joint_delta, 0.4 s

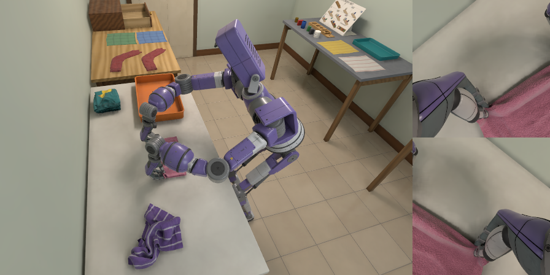R joints 106 27 -78 74 71 -86 45, 574 -112 25, -52 0 -86, 86 0 -52, 1, tips 15 36 125, 21 52 126, 3 52 125, -13 49 122. L joints 99 23 -65 73 61 -93 43, 574 99 25, -52 0 -86, -86 0 52, 0, tips 15 -38 125, 22 -52 126, 5 -51 125, -13 -49 122. Torso joints 344. Base. Camera 619 855 1034, -23 -66 -71, -96 28 5

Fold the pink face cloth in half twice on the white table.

R499506499517478517512524t500490499i500517499m501514500r500516500 L497506500514482519506525t499511499i498485499m500484500r500484501 B500500500
